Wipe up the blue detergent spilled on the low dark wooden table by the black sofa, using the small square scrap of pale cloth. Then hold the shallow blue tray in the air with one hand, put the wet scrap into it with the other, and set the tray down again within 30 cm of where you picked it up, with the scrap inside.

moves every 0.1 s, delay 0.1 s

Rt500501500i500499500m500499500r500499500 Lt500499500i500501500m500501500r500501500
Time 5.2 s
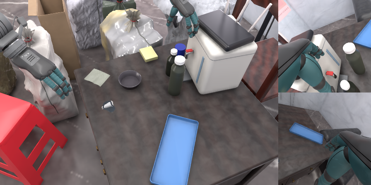C552 R431639371510599503586493450096t515488623i521606624m504606625r487607622e332624423 L541648453501600495424504565096t515512623i521394624m504394625r487393622e529626560

R500500498t500512501i500488501m500488500r500488500 L493500496499502500500t500489501i500512501m500512500r500512500
R499499496499500499500t500511501i500486501 L483501489497506500500t500488501i500514501r500512500
R497498492497500498500t500514501i500487501m500488500r500489500 L470501481494511499500t500486501i500513500m500512500r500512500
R495498489496501497500t500513500i500488500m500488500r500488500 L459501474492515498500t500487500i500512500m500512500r500512500
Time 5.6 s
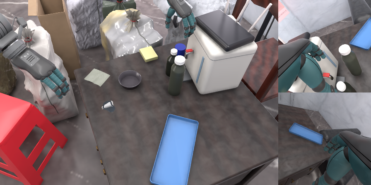C552 R431638370510599502586492450080t515499624i521593625m504595625r488596622e332624423 L537649450501600492428506569080t515501624i521407625m504405625r487404622e528626559

R495498488496501496500t500512500i500489500m500488500r500488500 L452502471491517498500t500494500i500505500m500511500r500511500
R496498487497501496500t500512500i500490500m500488500r500488500 L450502470491518498500t500495500i500505500m500505500r500505500
R496498487497501496500t500511500i500488500m500488500r500488500 L450501472491518497500i500501500m500499500r500503500
R495498487496501496500t500510500i500488500m500488500r500488500 L451501473491518496500t500490500i500506500m500501500
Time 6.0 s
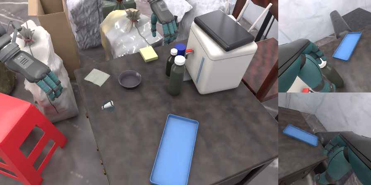C552 R430637365515599497585485450052t515514625i521579626m504581625r488581622e330625424 L518649438501598480447517583062t515492624i521416625m504415625r488415622e526632554

R495498488496501496500t500509500i500489500m500488500r500488500 L451501475491518495500t500501500i500501500m500501500
R495498488496501497500t500509500m500495500r500494500 L450501477491518495500t500491500i500506500m500505500
R496497488496501496500t500503500m500495500r500496500 L451500478492518495500t500502500i500498500m500502500e492512483
R495498487496501496500t500504500r500498500 L452500479492518494500i500498500e492510482
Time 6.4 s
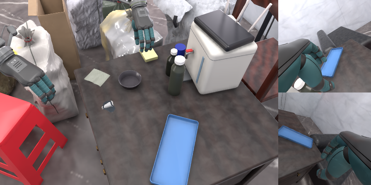C552 R428637360520598492584478450028t515525625i521567626m504569626r488569622e329625424 L498650428502595468470531590052t515486625i521420625m504417625r488416622e522639547

R495498487497501496500t500502499i500497499 L453500481492518493500
R494499487497501496500t501508498i500495498m500497499 L452500483492518493500
R494498488496501496500t500501500i500501500m500500499 L453500484493517493500
R494498488496501496500i500502501m500501500 L453499486493517493500
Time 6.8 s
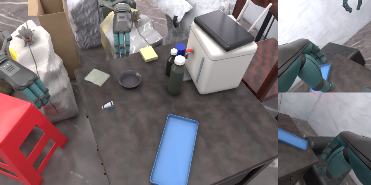C552 R426636354526596487581471450019t516530623i521563624m504565625r488567622e327626425 L479650420502591458497542591056t515489625i521417625m504418625r488416622e518643540

R494498488496501496500i500503501 L454499488494517492500
R494499488497501497500 L455499490494518491500
R494499488497501497500 L455499491494518491500
R494498487496501496500 L456499493495517491500
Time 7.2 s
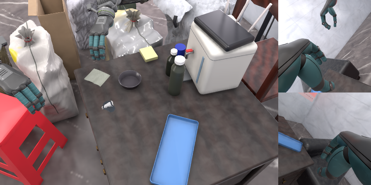C552 R424635349530594482579465450023t515528624i521566626m504567625r488567622e326627426 L460649414501587450524548585056t515489625i521417625m504417625r488416622e514646531

R493499488496501496500 L456498495496517491500
R492499488497501496500 L457497498496517490500
R492499488497501496500 L458497500497517490500
R493499488497501496500 L459497502497517490500
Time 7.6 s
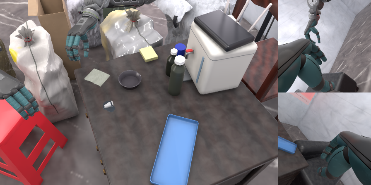C552 R421634344535591477576458451024t515528624i521566625m504567625r488567622e325627427 L442648412501584445549547573056t515489625i521417625m504417625r488416622e512646522

R492499488496501496500 L460497504498517489500
R491499488497501496500 L460496506499517489500
R491500488497501496500 L462496507500517489500e498487469
R491499488497502496500 L463496509500517490500
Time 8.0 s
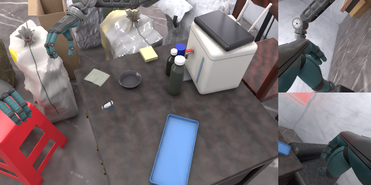C552 R418634339540588473573452452024t515528624i521566625m504567625r488567622e324628427 L426647414501582443571540558056t515489625i521417625m504417625r488416622e510644511

R490500489497502496500 L464495512501517489500
R489500489497502496500 L464495515502517489500
R489501489497501496500 L465494516502518489500
R489500489497501496500 L467494517503518490500
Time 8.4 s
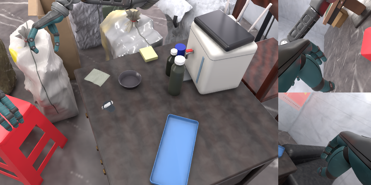C552 R414633334544584468569446453024t515528624i521566625m504567625r488567622e323629428 L411645419500583444588526539056t515489625i521417625m504417625r488416622e507638498

R489500490497502496500 L469494519504517490500
R488501491498502496500 L469494522505516490500
R487502492498502497500 L470493524505517490500
R486501492498502497500 L471492525506517491500
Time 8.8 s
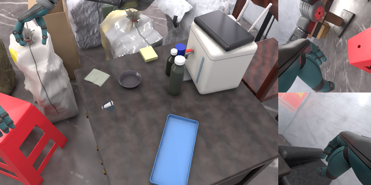C552 R410633330548580464565440453024t515528624i521566625m504567625r488567622e322630430 L398643427499586449598511518056t515489625i521417625m504417625r488416622e502632486

R488501494499501497500 L476493522506515492500
R491501495499501498500 L481495519505511494500
R495501498500501499500 L489497512503507496500
R498501500 L495499506
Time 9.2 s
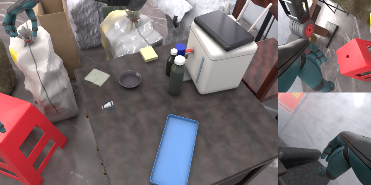C552 R405634327550578462562437453024t515528624i521566625m504567625r488567622e321631431 L389640436499589455600501499056t515489625i521417625m504417625r488416622e495626477

hold
hold
hold
B500501504
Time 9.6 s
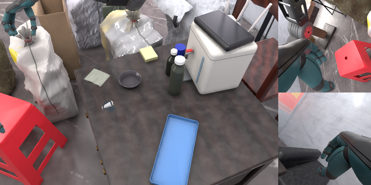C552 R405634327550578462562437453024t515528624i521566625m504567625r488567622e320631431 L388640436499590456600500498056t515489625i521417625m504417625r488416622e494625476

B500503515
R501500500 B500506530
B500509545
B500511558
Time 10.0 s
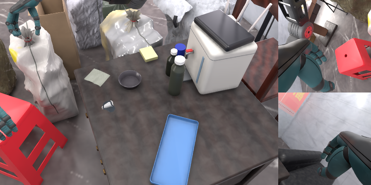C552 R416634328552578465564437456024t515528624i521566625m504567625r488567622e325631428 L394640436501590456600500503056t515489625i521417625m504417625r488416622e497625480

B501513568
B502514575
B503515578
B503515578
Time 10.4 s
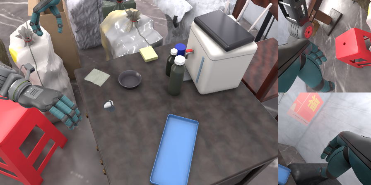C552 R460634337558578475572437469024t515528624i521566625m504567625r488567622e348631418 L416640438510590457597500523056t515489625i521417625m504417625r488416622e508625500

B504515574
B504513567
B504510558
B504507545
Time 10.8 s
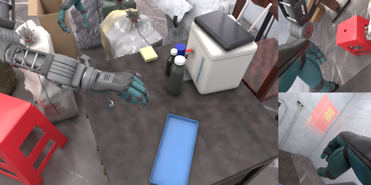C552 R503634354561578488576437484024t515528624i521566625m504567625r488567622e378631411 L440640445518590460591500542056t515489625i521417625m504417625r488416622e517625524

B503505531
B501503515
L499500500
hold
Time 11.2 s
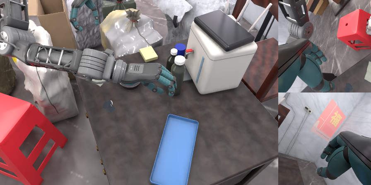C552 R518634363562578492577437490024t515528624i521566625m504567625r488567622e392631409 L449640448521590461587500549056t515489625i521417625m504417625r488416622e519625536

hold
hold
hold
hold
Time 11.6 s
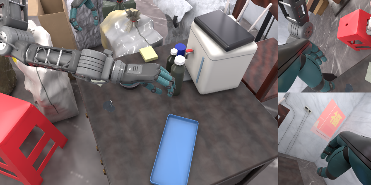C552 R517634362562578492577437490024t515528624i521566625m504567625r488567622e392631409 L448640448521590461588500548056t515489625i521417625m504417625r488416622e519625535

hold
hold
hold
hold
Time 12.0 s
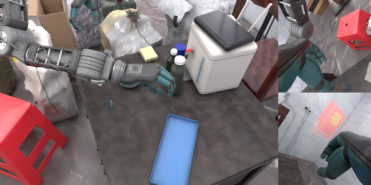C552 R517634362562578492577437490024t515528624i521566625m504567625r488567622e392631409 L448640448521590461587500548056t515489625i521417625m504417625r488416622e519625535

R500501500 L500501500
R500504500e500504500 L500504500e500504500
R500510500e500511500 L500510500e500511500
R500517500e500518500 L500517500e500518500
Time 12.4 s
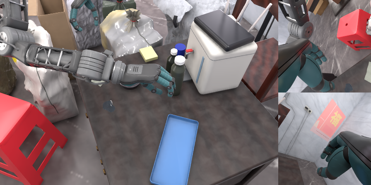C552 R517635362562578492577437490024t515528624i521566625m504567625r488567622e392631409 L448641448521590461587500548056t515489625i521417625m504417625r488416622e519626536

R500523500e500522500 L500523500e500522500
R500527500e500524501 L500527500e500525501
R500528500e500525501 L500528500e500525502
R500525500e500524501 L500526500e500524501
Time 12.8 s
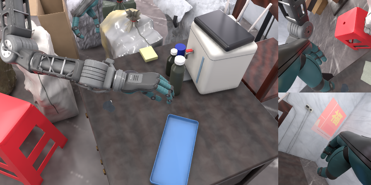C552 R517645362562578492577437490024t515528624i521566625m504567625r488567622e392640409 L448651448521590461587500548056t515489625i521417625m504417625r488416622e519634536

R500523500e500523500 L500523500e500523500
R500522500e500522500 L500522500e500523500
R500522500e500522500 L500522500e500522500
R500522500e500522500 L500523500e500522500
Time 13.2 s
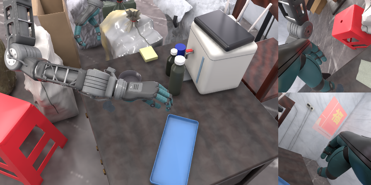C552 R517654362562578492577437490024t515528624i521566625m504567625r488567622e392649410 L448660448521590461587500548056t515489625i521417625m504417625r488416622e519644536

R500523500e500523500 L500523500e500522500
R500522500e500523500 L500522500e500523500
R500522500e500522500 L500521500e500522500
R500520500e500521500 L500520500e500521500
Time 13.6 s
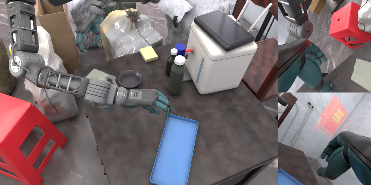C552 R517664362562578492577437490024t515528624i521566625m504567625r488567622e392659410 L448670448521590461587500548056t515489625i521417625m504417625r488416622e519653536

R500521500e500521500 L500521500e500521500
R500521500e500521500 L500522500e500522500
R500522500e500521500 L500522500e500522500
R500519500e500521499 L500520500e500520499
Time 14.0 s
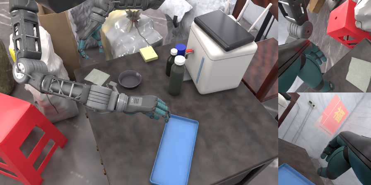C552 R517672362562578492577437490024t515528624i521566625m504567625r488567622e392667410 L448678448521590461587500548056t515489625i521417625m504417625r488416622e519661536

R500516500e500520498 L500515500e501519498
R500509500e500514498 L500509500e501513498
hold
hold
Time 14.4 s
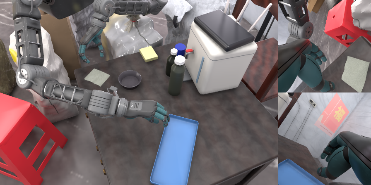C552 R517677362562578492577437490024t515528624i521566625m504567625r488567622e392675409 L448684448521590461587500548056t515489625i521417625m504417625r488416622e519669535

hold
R500502500
hold
L500501500
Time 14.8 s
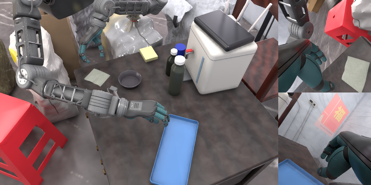C552 R517677362562578492577437490024t515528624i521566625m504567625r488567622e392675409 L448684448521590461587500548056t515489625i521417625m504417625r488416622e519669535

L500505500503500501500
L501510499506500503500
L501516498509500505500
L502519497512500507500
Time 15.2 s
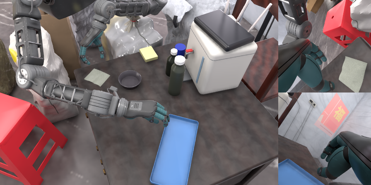C552 R517678362562578492577437490024t515528624i521566625m504567625r488567622e392675409 L448686448519592466588500548056t515489625i521417625m504417625r488416622e519669535

L502522497514499508500
L502522497515499508500
L502523497515500508500
L502523497514500508500
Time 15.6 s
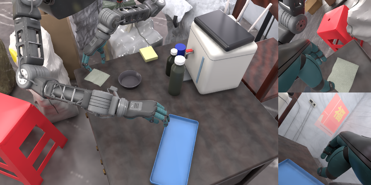C552 R517678362562578492577437490024t515528624i521566625m504567625r488567622e392675409 L448695447509598485587500549056t515489625i521417625m504417625r488416622e517671534

L501527498511500506500
L501530499508500504500
L501529500505500502500
L500523500
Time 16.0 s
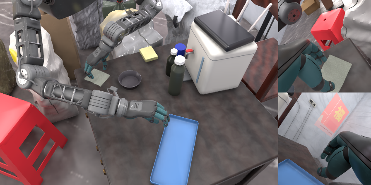C552 R517678362562578492577437490024t515528624i521566625m504567625r488567622e392675409 L449707447501600499587500549056t515489625i521417625m504417625r488416622e513675533

L500515500
L500509500
L500505500
L500504500
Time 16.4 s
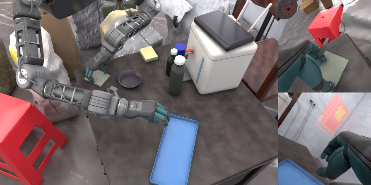C552 R517678362562578492577437490024t515528624i521566625m504567625r488567622e392675409 L449712447500600500587500549056t515489625i521417625m504418625r488416622e512677534

L500504500
L501504500
Lm500498501
hold
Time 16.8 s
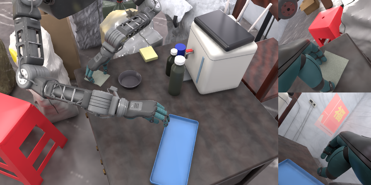C552 R517678362562578492577437490024t515528624i521566625m504567625r488567622e392675409 L449713447500600500587500549056t515489625i521418625m504418625r488416622e512677534

hold
Lt500495500i500505500m500504501r500505500
hold
Li500505500m500505500r500505500
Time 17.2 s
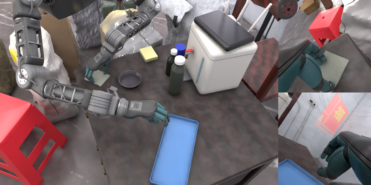C552 R517678362562578492577437490024t515528624i521566625m504567625r488567622e392675409 L448712447500600500587501549053t515487625i521420625m504419625r488419622e512677534

Lt500496500i500505500m500505500r500505500
Lt500496500i500505500m500505500r500505500
Lt500496500i500505500m500505500r500505500
Lt500496500i500505500m499504500r500505500
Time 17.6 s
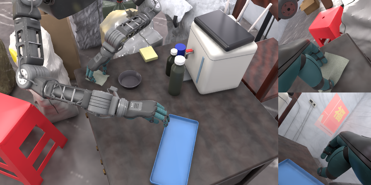C552 R517678362562578492577437490024t515528624i521566625m504567625r488567622e392675409 L449712447500600500587500549044t515484625i521424625m505425625r488425622e512677534

Lt500495500i500505500m499504500r500505500
Lt500495500i500505500m500504500r500505500
Lt500495500i500505500m500504500r500505500
Lt500494500i500505500m500504500r500505500
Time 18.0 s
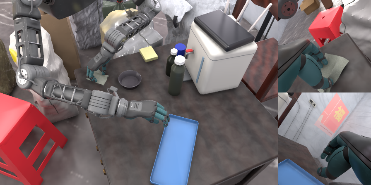C552 R517678362562578492577437490024t515528624i521566625m504567625r488567622e392675409 L449712447500600500587500549036t515480625i521429625m504430625r488431622e512677534

L501503501500500500500t500494499i500505500m500504500r500505500
Lt500494499i500505500m500504500r500505500
L500504501t500494500i500505500m500504500r500505500
Li500505500m500504500r500505500
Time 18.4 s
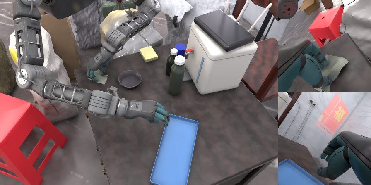C552 R517678362562578492577437490024t515528624i521566625m504567625r488567622e392675409 L449712447499600500587501549025t515474624i521434625m504435625r488438622e512677534

Lt500496500i500505500m500504500r500505500
Lt500494500i500505500m500504500r500505500
Lt500494500i500506500m500505500r500505500
Lt500494500i500506500m500505500r500506500
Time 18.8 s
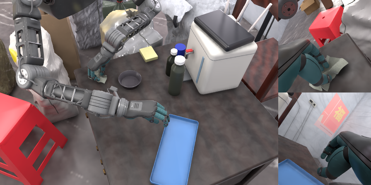C552 R517678362562578492577437490024t515528624i521566625m504567625r488567622e392675409 L449712447500600500587501549015t515470625i521440626m504440625r488444622e512677534

Lt500494500i500506500m500505500r500506500
L501503502t500494500i500506500m500505500r500506500
Lt500494499i500506499m500505500
Lt500493499i500507499m500505500
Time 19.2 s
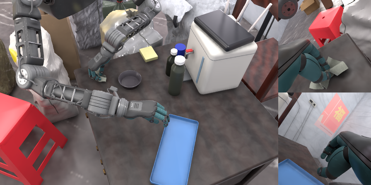C552 R517678362562578492577437490024t515528624i521566625m504567625r488567622e392675409 L449712447500600500587500549003t514464625i521447626m504446625r487451622e512677534

L500504501t501493500i500506499m500505500
Lt501499500m500505500r500501500
Lt502488496i499508497m500504498
Lt503475490i498514494m501507496
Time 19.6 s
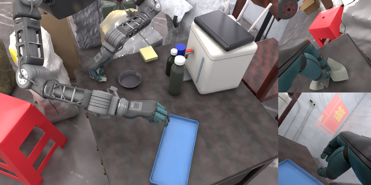C552 R517678362562578492577437490024t515528624i521566625m504567625r488567622e392675409 L449712447500600500587500549000t514464626i522450626m504451626r487453622e512677534

L501504501t504465484i497519491m501509495
L501503501
hold
hold
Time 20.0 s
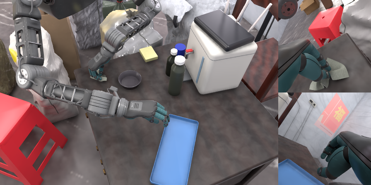C552 R517678362562578492577437490024t515528624i521566625m504567625r488567622e392675409 L449712447500600500587500549000t514462625i522450626m503452625r487453622e512677534

Lt505466485
L500504500
Lm502509495
Lt505467484i496521490
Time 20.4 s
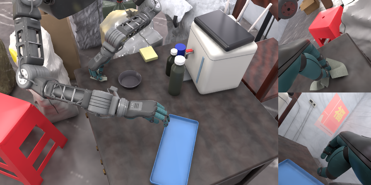C552 R517678362562578492577437490024t515528624i521566625m504567625r488567622e392675409 L449712447500600500587500549000t514460625i523449626m502452625r487453622e512677534

hold
L500503500
L500503500t505467484
hold
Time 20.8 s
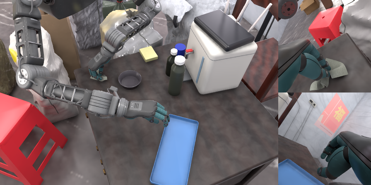C552 R517678362562578492577437490024t515528624i521566625m504567625r488567622e392675409 L449712447500600500587500549000t514460625i522449626m502452625r488453622e512677534

hold
hold
hold
hold
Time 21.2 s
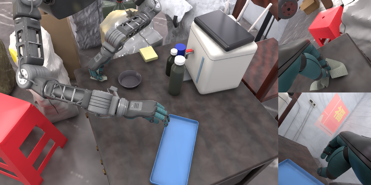C552 R517678362562578492577437490024t515528624i521566625m504567625r488567622e392675409 L449712447500600500587500549000t514460625i522449626m502452625r488453622e512677534

L500504500
hold
hold
L500503500
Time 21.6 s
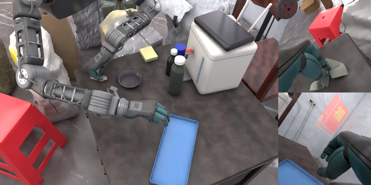C552 R517678362562578492577437490024t515528624i521566625m504567625r488567622e392675409 L449712447500600500587500549000t514460625i522449626m502452625r488453622e512677534

hold
hold
L500494499499500500500t505468485i497521490
L501486498498500499500t504470487i497520491m503508496
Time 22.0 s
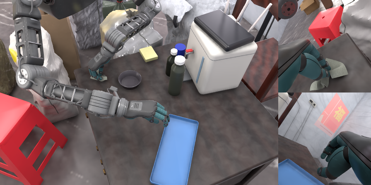C552 R517678362562578492577437490024t515528624i521566625m504567625r488567622e392675409 L449712447500600500587500549000t514460625i522449626m502452625r488453622e512677534

L503471491493501499500t504472488i497519492
L505463484489503498500t504473488i497518492m502508496
L508468476485504498500t503474489
L509482471482504498500i496516493
